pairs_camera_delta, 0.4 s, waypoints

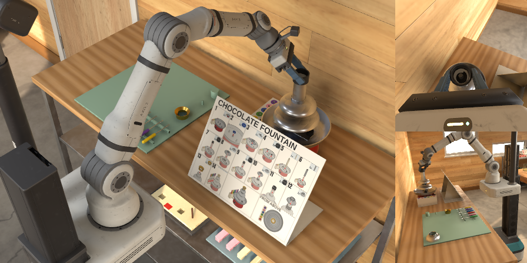R 329 -180 1730, 68 63 38, -23 67 -70, 49. Base. Camera 1384, -3 -73 -68

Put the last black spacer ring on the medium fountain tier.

position x=+1 y=+17 z=+16 rotation rx=+0.0 ry=+0.1 rz=+0.0 grip=-10
